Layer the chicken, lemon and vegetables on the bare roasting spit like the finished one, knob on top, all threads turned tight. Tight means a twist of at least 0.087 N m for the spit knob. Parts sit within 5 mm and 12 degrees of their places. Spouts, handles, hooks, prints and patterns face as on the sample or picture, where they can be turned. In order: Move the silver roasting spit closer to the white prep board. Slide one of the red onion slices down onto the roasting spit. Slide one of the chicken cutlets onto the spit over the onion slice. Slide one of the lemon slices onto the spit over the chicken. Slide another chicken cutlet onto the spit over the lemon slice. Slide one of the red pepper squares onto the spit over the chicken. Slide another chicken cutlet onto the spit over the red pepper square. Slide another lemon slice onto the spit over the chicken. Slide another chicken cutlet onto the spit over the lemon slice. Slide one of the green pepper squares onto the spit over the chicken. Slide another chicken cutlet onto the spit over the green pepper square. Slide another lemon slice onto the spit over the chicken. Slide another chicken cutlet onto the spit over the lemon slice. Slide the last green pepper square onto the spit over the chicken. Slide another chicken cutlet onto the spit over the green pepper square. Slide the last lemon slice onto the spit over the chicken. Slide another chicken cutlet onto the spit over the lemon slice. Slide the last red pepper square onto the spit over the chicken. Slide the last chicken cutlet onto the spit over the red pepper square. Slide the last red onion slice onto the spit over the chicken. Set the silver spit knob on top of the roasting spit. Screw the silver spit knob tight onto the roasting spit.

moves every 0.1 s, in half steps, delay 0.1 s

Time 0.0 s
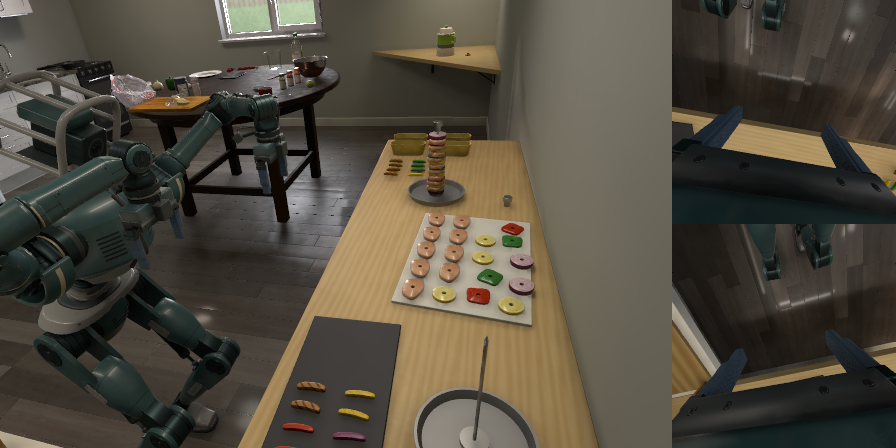C529 R400619447500600500532499595110e356577388 L452622533500600500531500595110e409580594

hold
R500496500 L500496500
R500484500e500484500 L500484500e500484500
R500470500e500468500 L500470500e500468500
R498456501e500458500 L500456500e500458500
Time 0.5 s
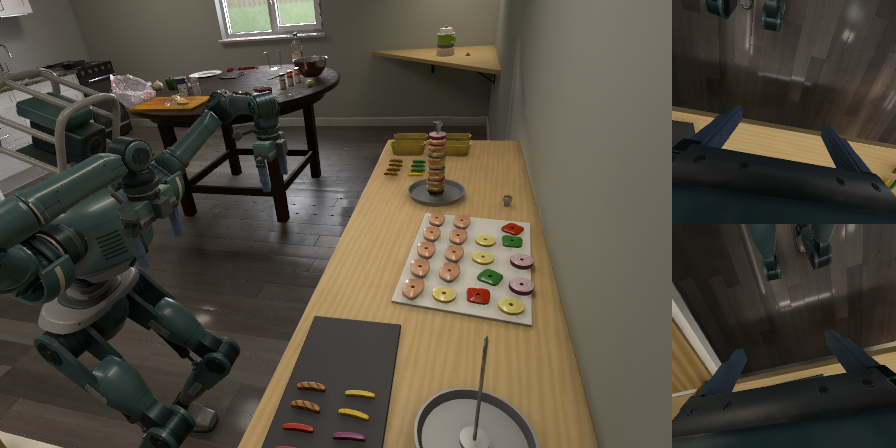C529 R400615447500600501532499595110e356573388 L452619533500600500531500595110e409576593

R500448500e500456503 L500448500e500456497
R500452500e500456503 L500452500e500456497
R500458500e500458500 L500458500e500458500
R500460500e500460500 L500460500e500458500
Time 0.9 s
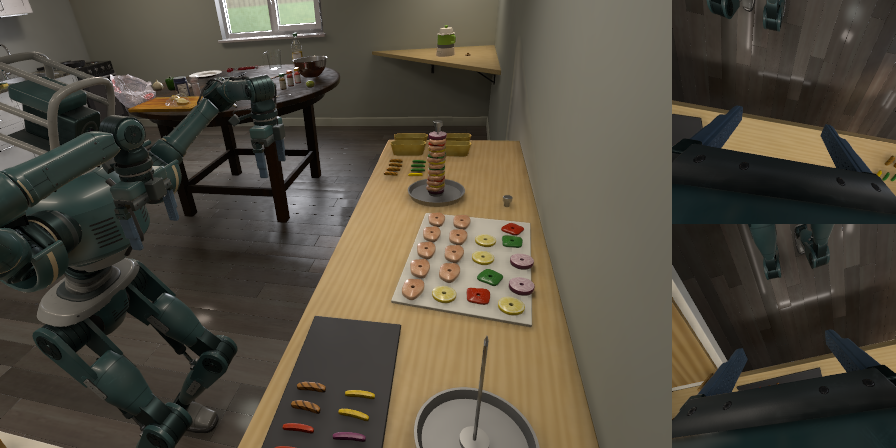C529 R399605447500600500532500595110e356564388 L452608533500600500531500595110e409567593

R500460500e500460500 L500460500e500460500
R500460500e500460500 L500460500e500460500
R500462500e500460500 L500462500e500462500
R500462500e500462500 L500464500e500462500
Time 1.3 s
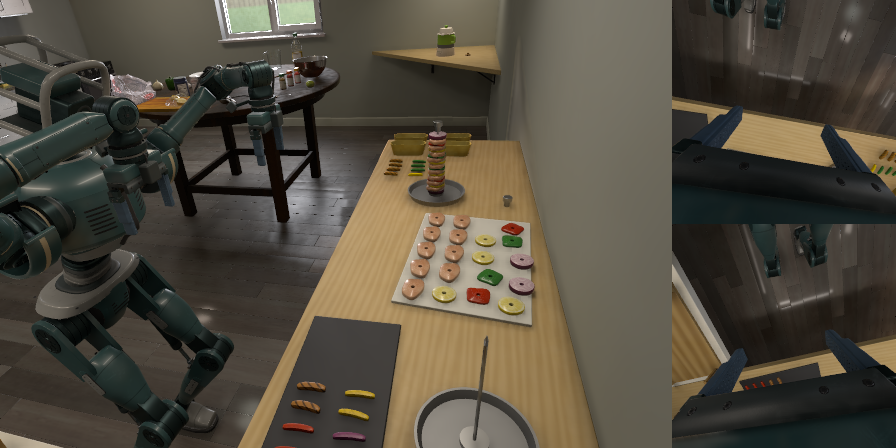C529 R399597447500600501532499595110e356557388 L452600533500600500531500595110e409560593

R500466500e502464499 L500466500e501464502
R500472500e500464497 L500472500e501464502
R500484500e500476497 L500484500e500476503
R500496500
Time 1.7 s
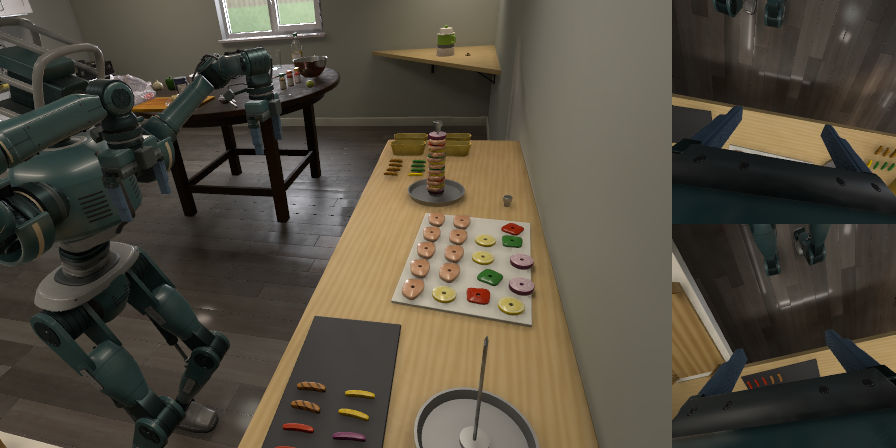C529 R399590447500600501532499595110e356548388 L452594533500600500531500595110e409551593

hold
hold
hold
hold
L503500500499500498500
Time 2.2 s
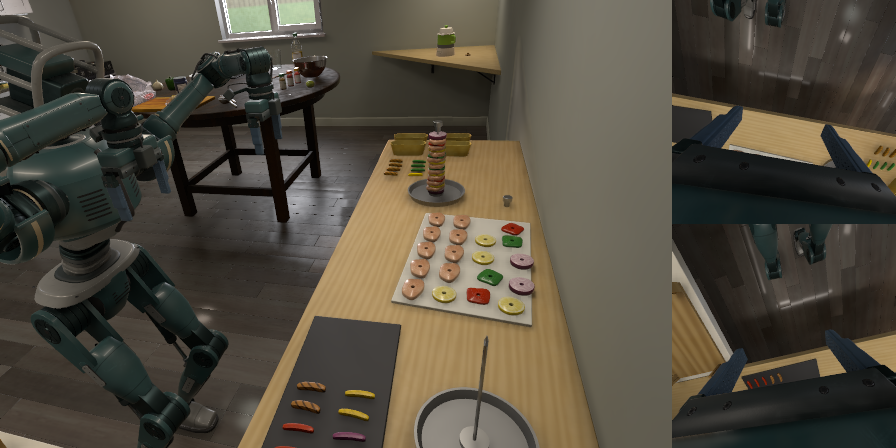C529 R399590447500600501532499595110e356548388 L452594533500600500531500595110e409551593

L514504501498502494500
L529512504495502488500
L548518507493504480500
L567522512490508469500e495518522
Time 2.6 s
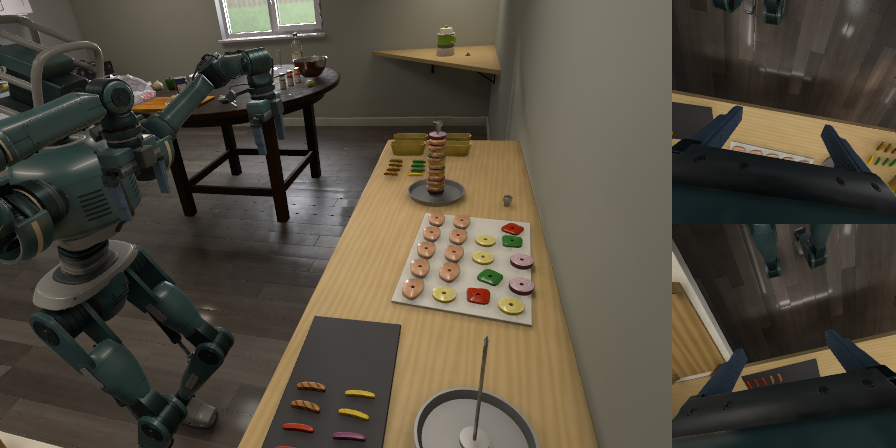C529 R399590447500600501532499595110e356548388 L456595534506600497532501595110e409553595

L583522514489512462500e493522526
L592522519491514455500e493528529
L600518523493520448500e490534535
L604512525495524441500e488540539
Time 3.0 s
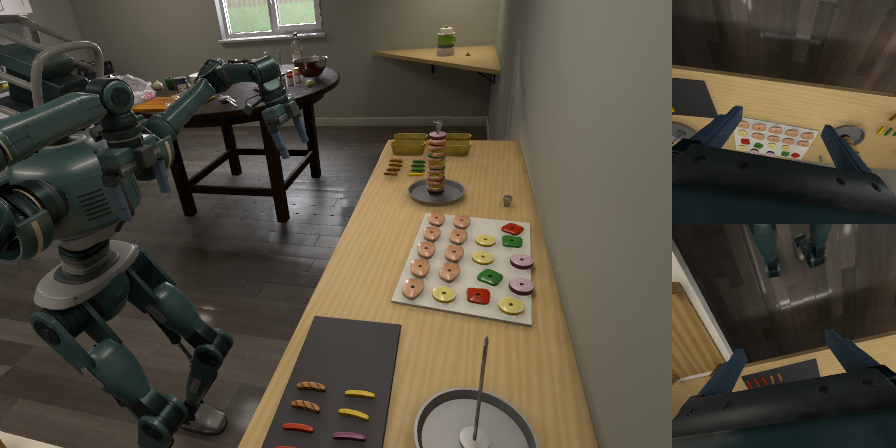C529 R399590447500600501532499595110e356548388 L475600537535593489540496591110e408559602

L600504526500528438500e487546540
L590496526506534432500e482546538
L573488522512538433500
L554482515514540433500
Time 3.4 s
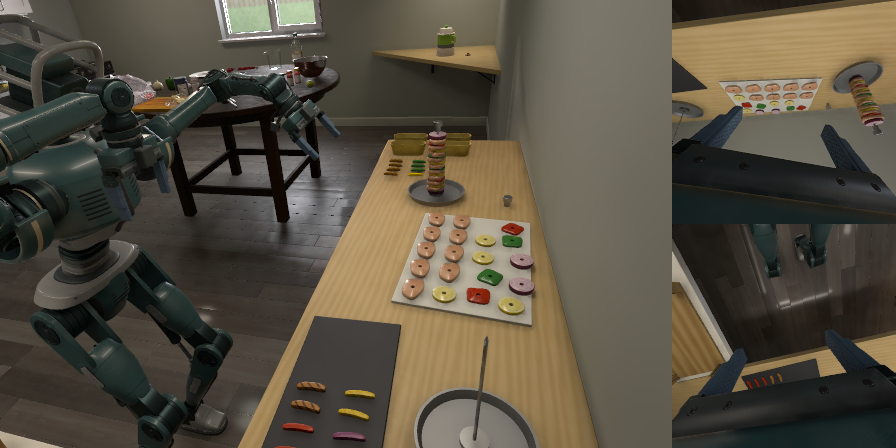C529 R400590447500600501532499595110e356548388 L495601543570568478553471580110e404569610

L535484507518542435500
L516488500523544437500e472544532
L498490491522542439500
L482492484522540445500
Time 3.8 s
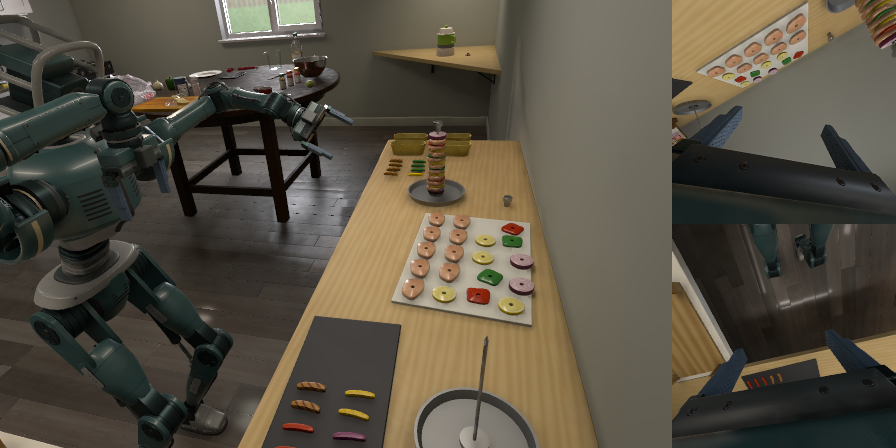C529 R400590447500600501532499595110e356548388 L501598544585535461552435555110e398579617

L470500483523538452500
L465504483521534459500
L465508483519530466500
L469508484514524473500
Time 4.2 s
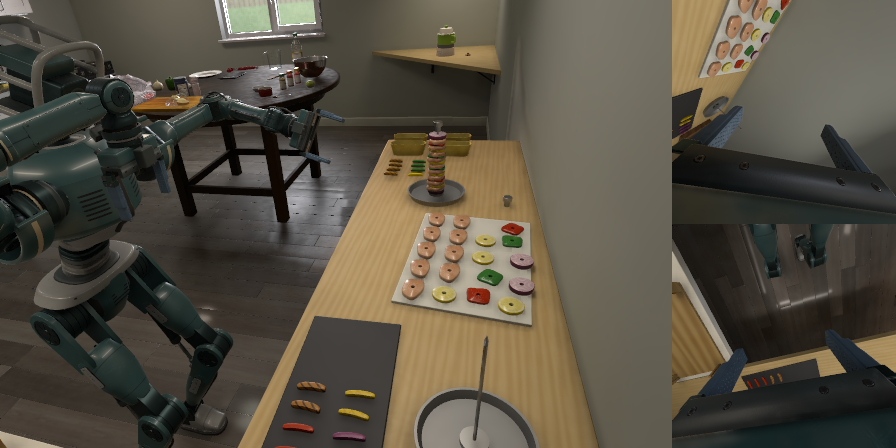C529 R399590447500600501532499595110e356548388 L495598540580515442537412529110e393586621

L475506489509516482500
L484506493505510491500
hold
L499502498
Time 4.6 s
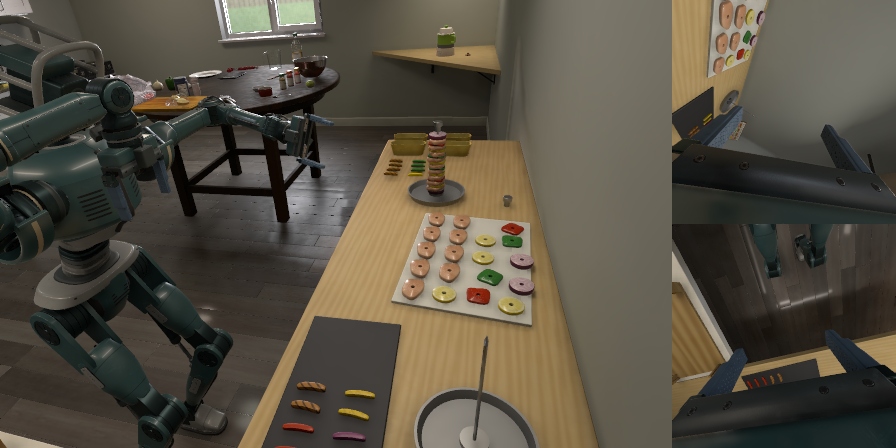C529 R399590447500600500532499595110e356548388 L490599538575509434529406520110e391588622

L500502500500500500500
hold
hold
L502496499500500497500
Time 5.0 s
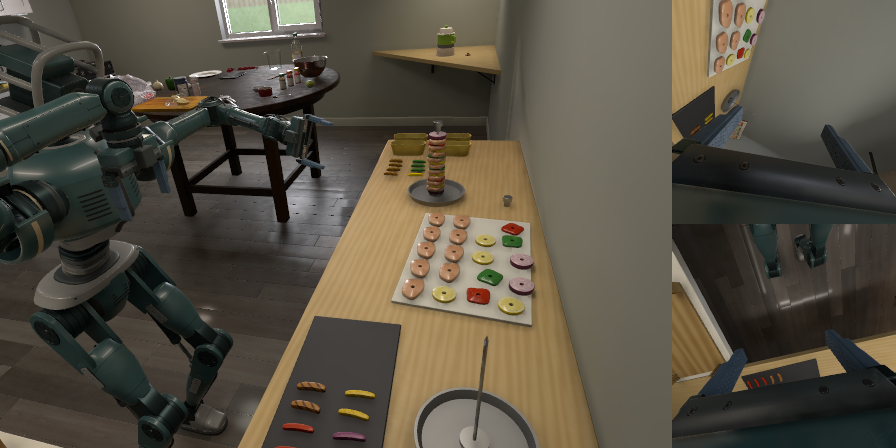C529 R399590447500600500532499595110e356548388 L490599538575509434529406519110e391588622

L504488499505504491500
L509478495511508483500
L512462490517514473500
L511454485523520462500
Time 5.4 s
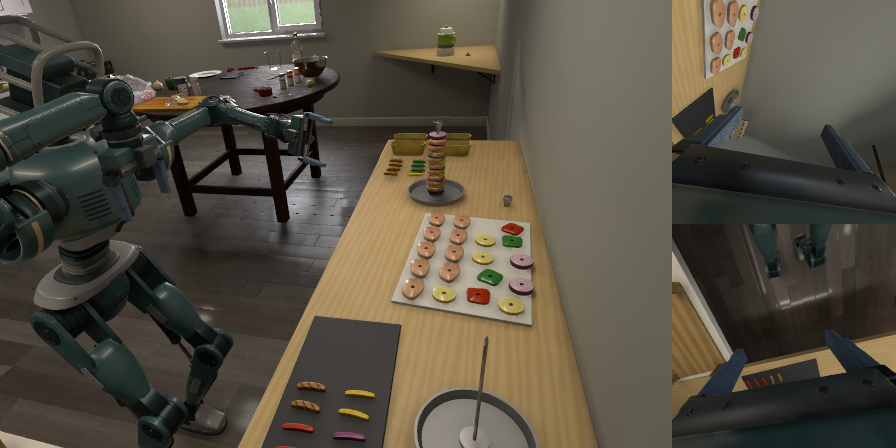C529 R399590448500600500532499595110e356548388 L491596537572506431520403513110e393586621

L510450481531524453500e522480486
L506448476539528447500e527480482
L499456474545532444500
L497462474552538441500
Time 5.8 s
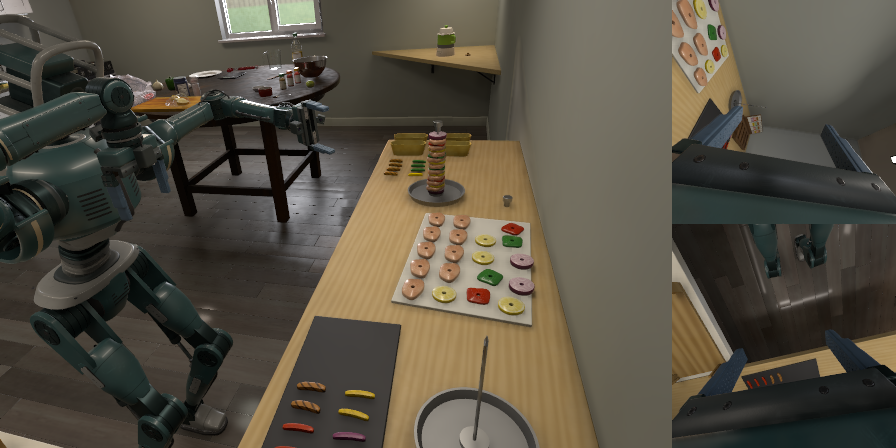C529 R399590448500600500532499595110e356548388 L493586534561502421490401491110e397582618

L495474478558540441500
L494490487565542443500
L495504497568544448500e532464463
L498512510569542455500
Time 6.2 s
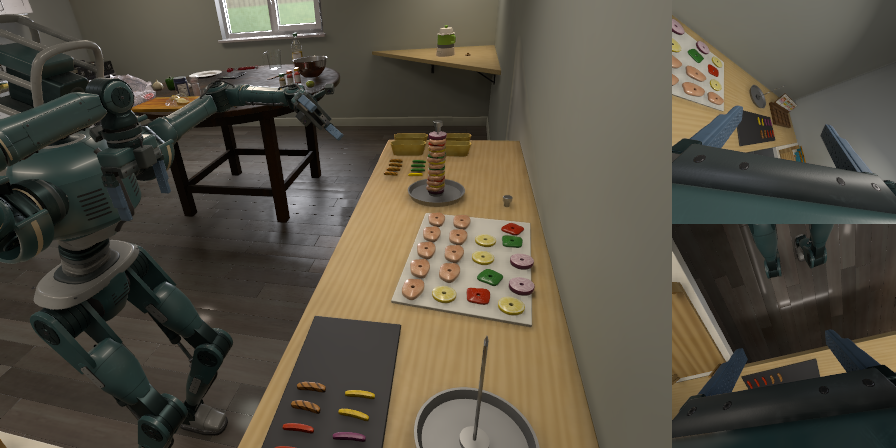C529 R399590447500600500532499595110e356548388 L492581529536522409438433459110e406572610

L501520526572540461500e531466459
L502520540570538468500e528468458
L504520551569534476500e526470457
L503514560564528486500e522470458
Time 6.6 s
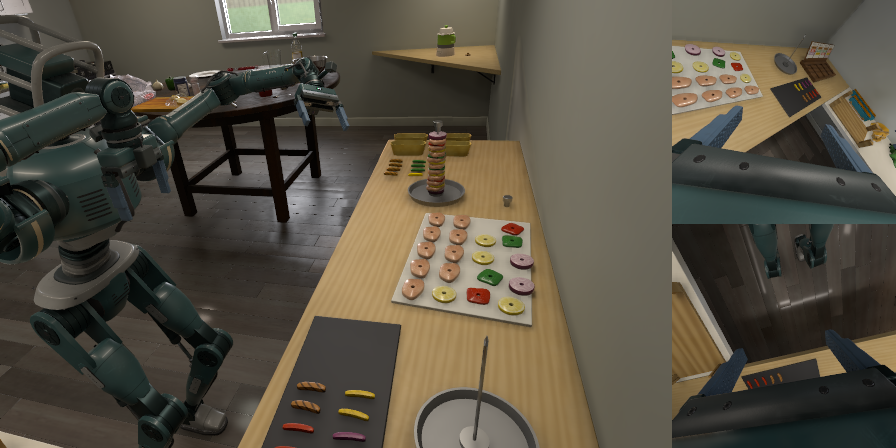C529 R399590447500600500532499595110e356548388 L492585536521560423412477458110e412565601

L500506562559524492500e521474459
L499500561551520496500e519476463
L497496555544514500500e514480467
L495492546537510503500e510484471
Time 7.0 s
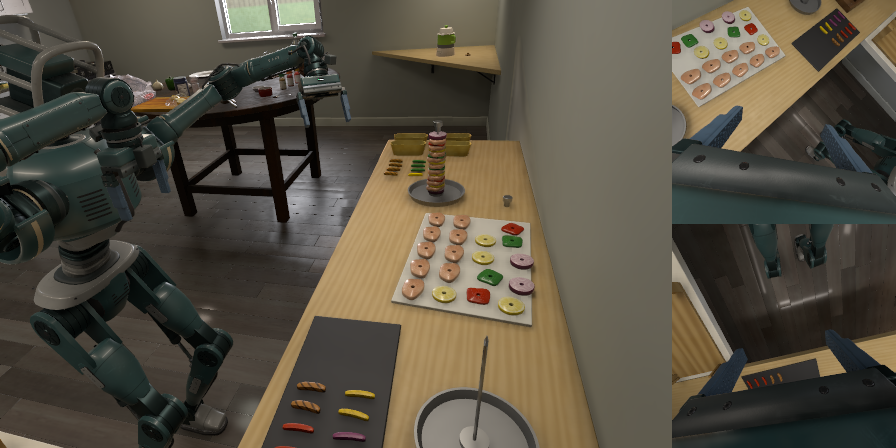C529 R399590447500600500532499595110e356548388 L492586549514586451405497468110e415560593

L493492535527506504500e508488478
L494494524518504503500e504492486
L497496515510502502500
hold
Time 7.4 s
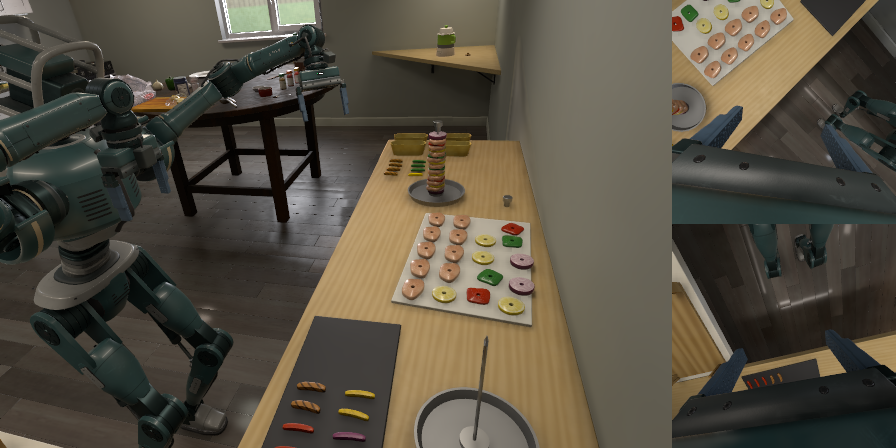C529 R399590447500600500532499595110e356548388 L491584556510594467404500472110e417558589

hold
hold
B501500500
B506500497
B514501493
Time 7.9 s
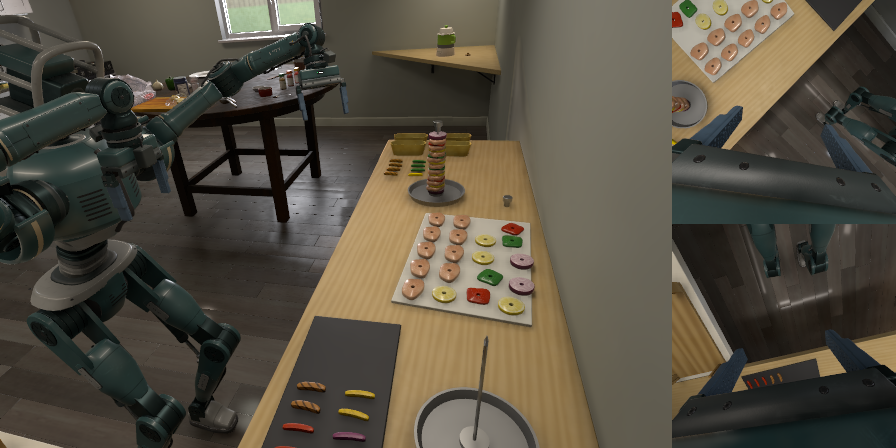C529 R400590447500600500532499595110e357548388 L491584556509594467404500473110e418558589

B525502488
B534503483
B543503479
B551504475
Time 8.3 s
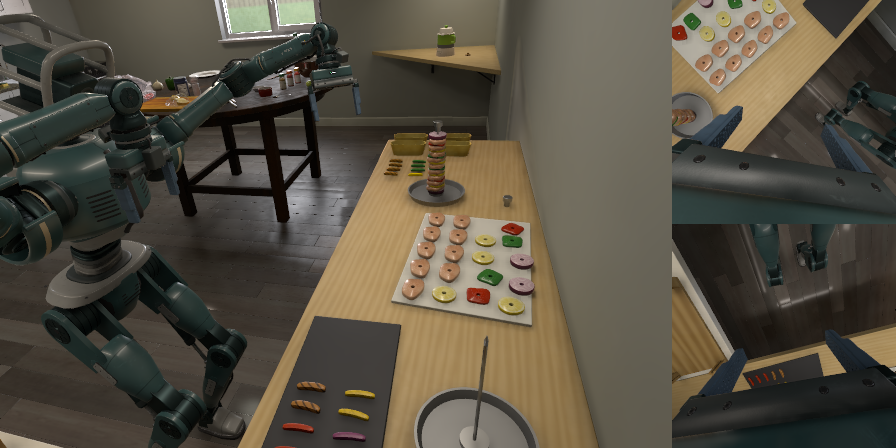C529 R409590442501600500536499593110e365548383 L505584547508594466403500477110e436558581

B557504473
B561504470
B565503468
B567503467
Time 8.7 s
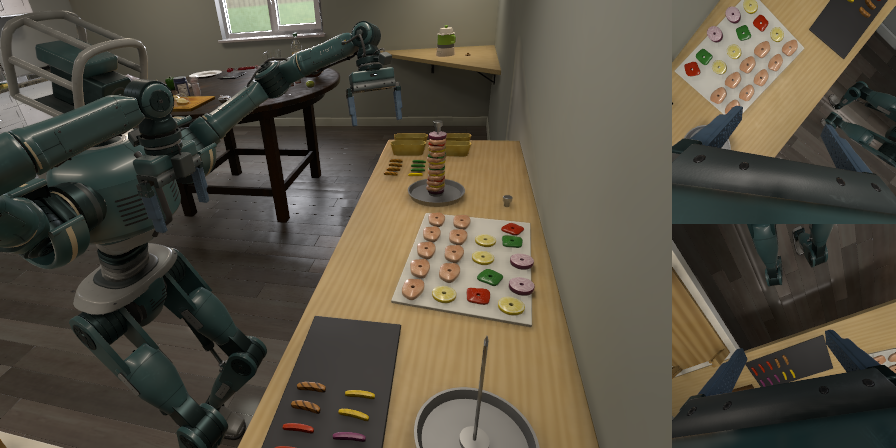C529 R425590430500600500542499591110e375548376 L529584528506594466401500484110e459558569

B568504467
B567504467
B565504468
B560504470
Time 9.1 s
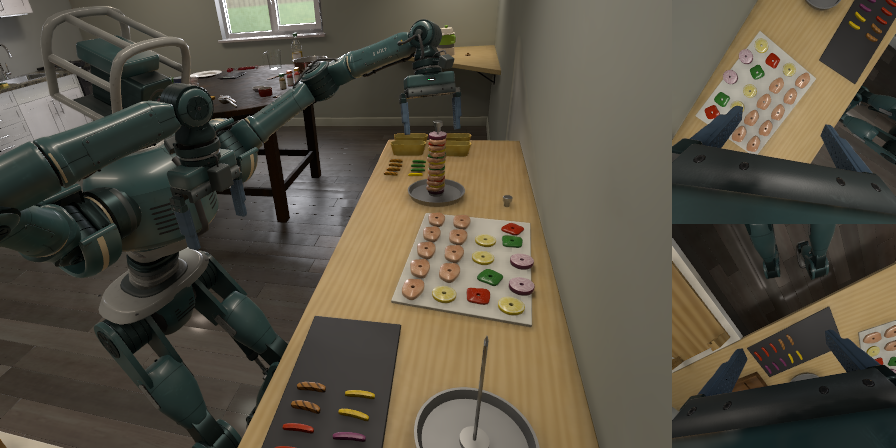C529 R446590413500600500551499586110e391548364 L559584499502594466400500494110e494558547

B556504472
B550503475
B543503479
B533502484
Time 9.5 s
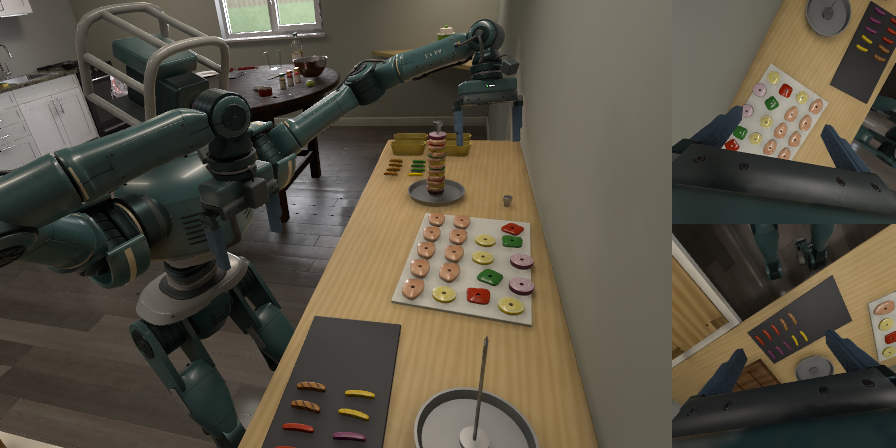C529 R464590394500600500559499581110e405548350 L585584470499594466400500503110e526558522

B524502488
B514501493
B506501497
hold
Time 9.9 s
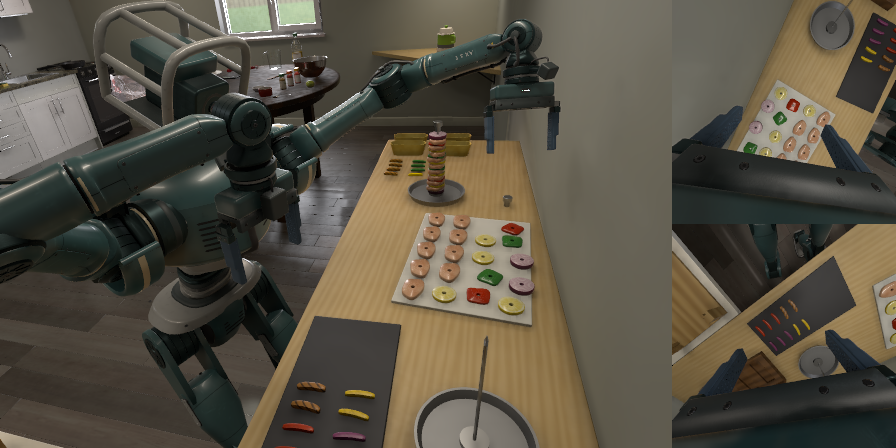C529 R470590388500600501562499579110e409548347 L593584460497594466400500506110e534558516

hold
hold
hold
R505502493504506505460 L501520489500496500462
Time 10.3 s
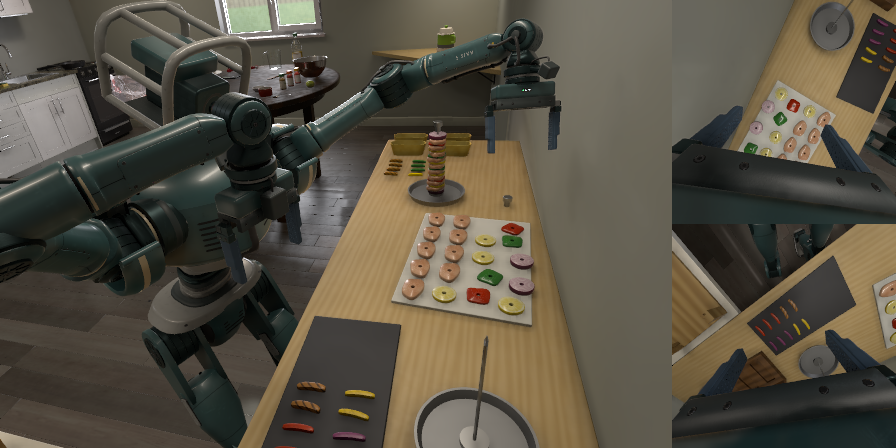C529 R469590388500600500562499579110e408548347 L592584460498594466400500506110e533558516

R511506488506514510460 L502544477500492500500
R519510482512520514460 L506572469500488500500
R523512475516524516460 L509590467500486500500
R525510474517528517460 L512598474500484500500
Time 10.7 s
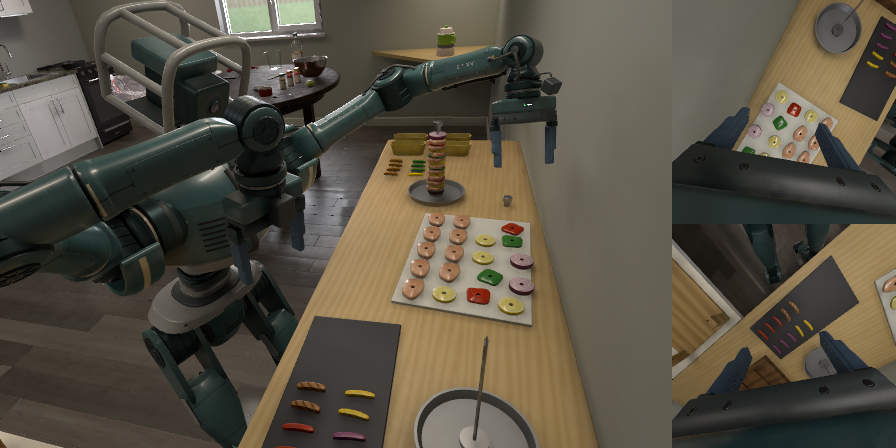C529 R472592385493599507570500571086e412550346 L593596455500594466400500500083e535563518

R525510477518528516460 L516598484500484500500
R526512478519528513464 L519600497500484500500e509530508
R525512477519526513500 L523598509499484498500e507530512
R525512477520526512500 L524590519499486498500e507530512
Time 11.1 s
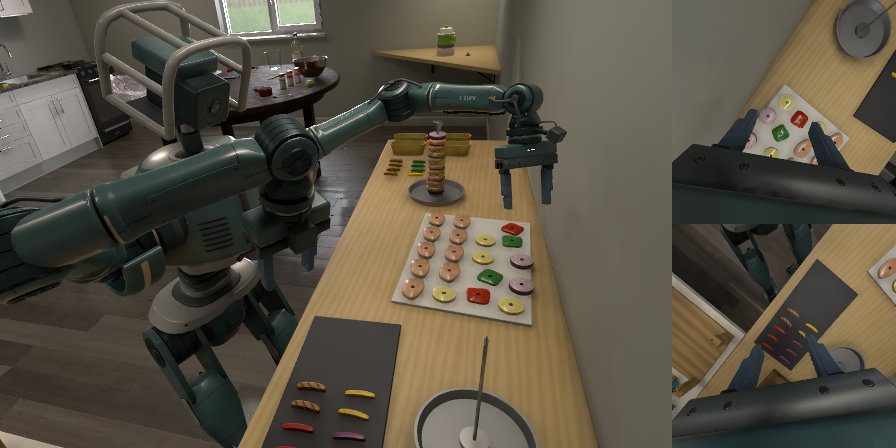C529 R478594380485596524584500555050e417555345 L597617453504594466401500487072e537570520

R526510478520528512500 L522578523498488501500
R528510477522528510500 L515556518500490500500
R528512477523528509500 L510536512500494500500
R528512477522526508500e510520494 L505514506
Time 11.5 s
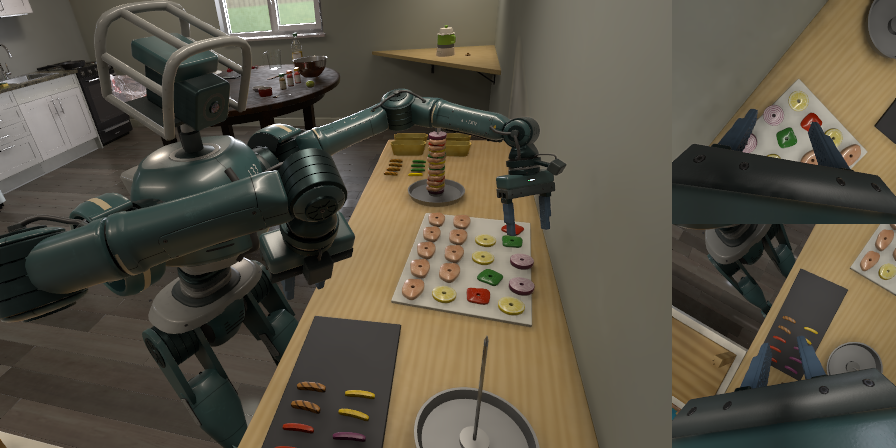C529 R484596375483589543593500536036e420560343 L601632457507594467402500479072e538575521

R529510478521526506500
R530510477522528505500
R530512477524528503500 L500500500
R530512477525528502500
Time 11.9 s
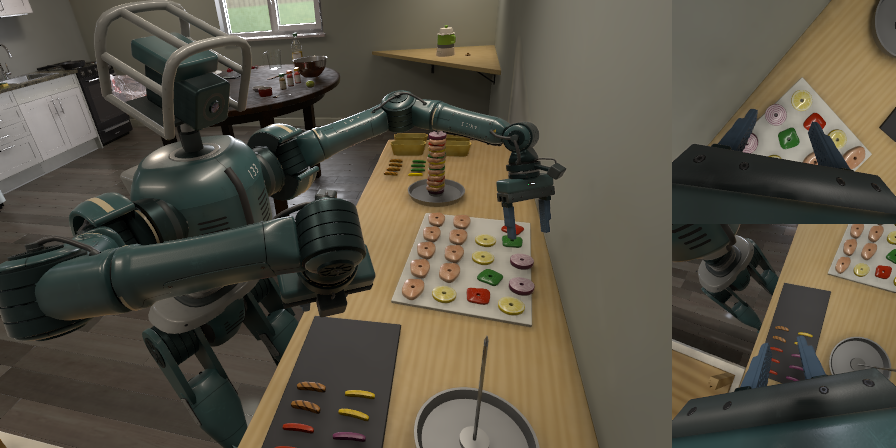C529 R490599370490579560599500516036e422566341 L601633457507594466402500479072e538575521

R530510477524526501500
R532510476524526501500
R532512476523528499500
R533512475524528498500
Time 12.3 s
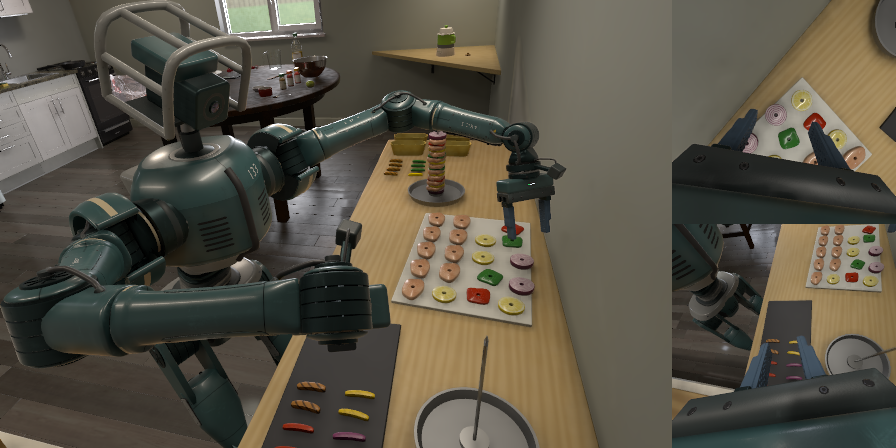C529 R497601364503567574600500496036e423572339 L601633457507594466402500479072e538575521

R532512473523528496500
R533512475523528496500
R533510475523528494500e491526492
R532512473525528492500e491524492
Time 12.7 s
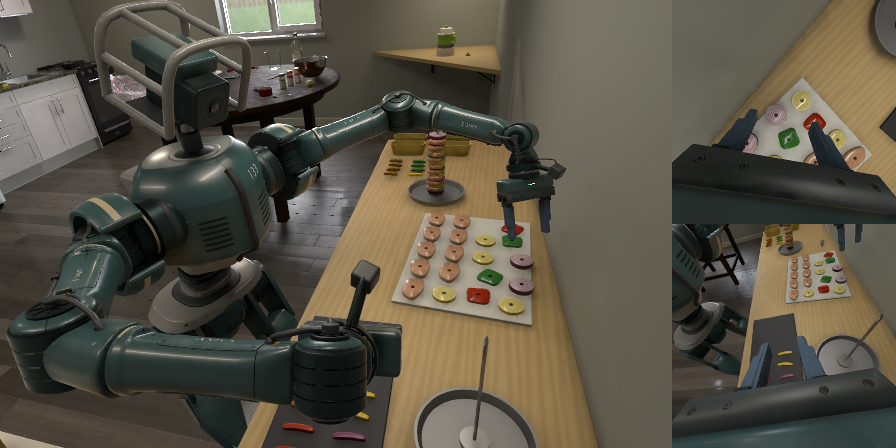C529 R503604359519554582597500478036e422578338 L601633457507594466402500479072e538575521

R532512473524526491500e489528493
R535512473522526489500e489534493
R534512472521528490500
R532514470521528490500
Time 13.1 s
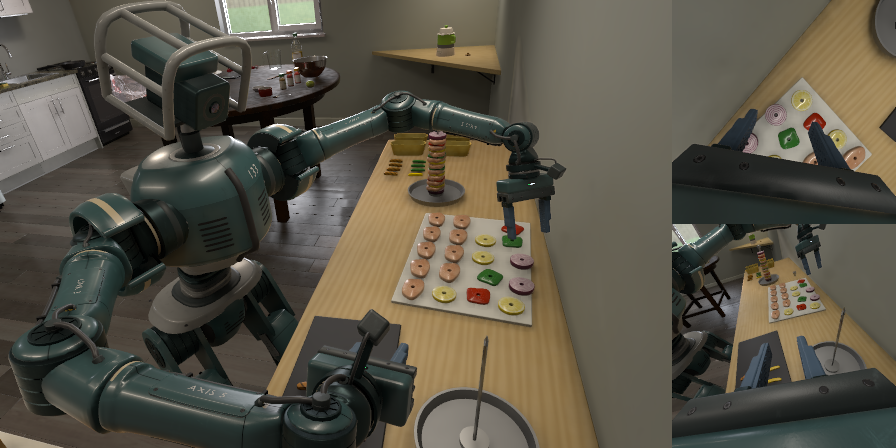C529 R510606354539537584591500459036e420584336 L601633457507594466402500479072e538575521

R532512470521528488500
R532512470521528485500
R531512469518528485500
R528512471517526486500
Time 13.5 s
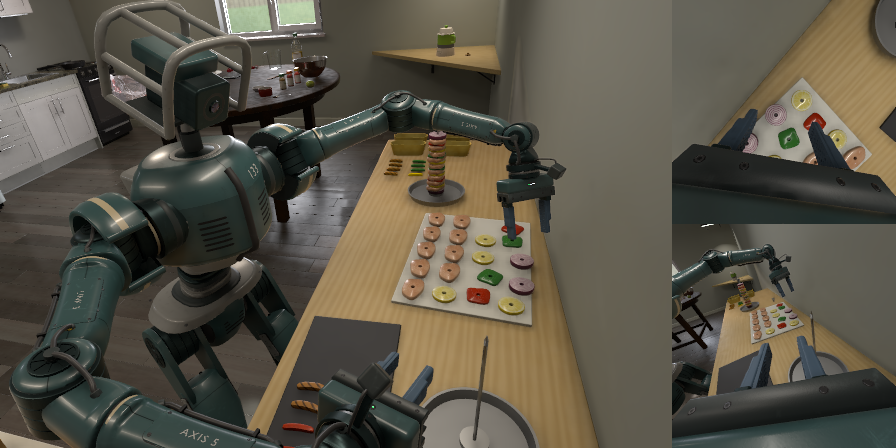C529 R518609346561518577579500438036e417594335 L601633457507594466402500479072e538575521

R526510475517522486500
R519508482512516490500
R513506487506512492500
R505502493
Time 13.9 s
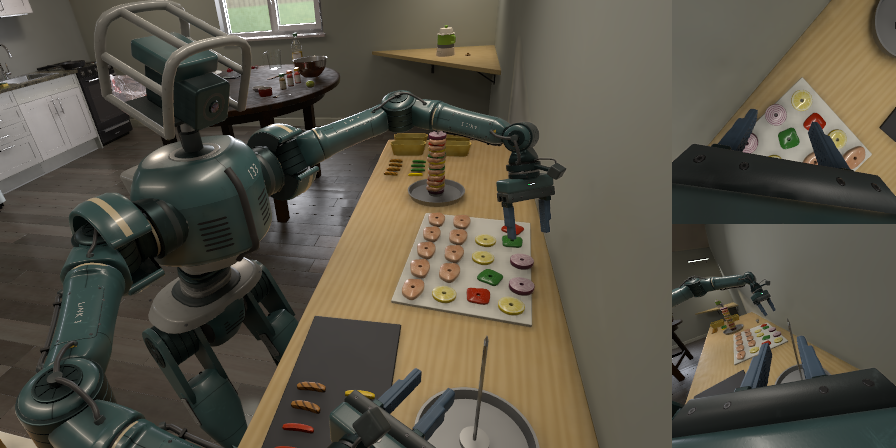C529 R523611341573505569569500427036e416600335 L601633457507594466402500479072e538575521

hold
hold
R500500500
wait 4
R516506516
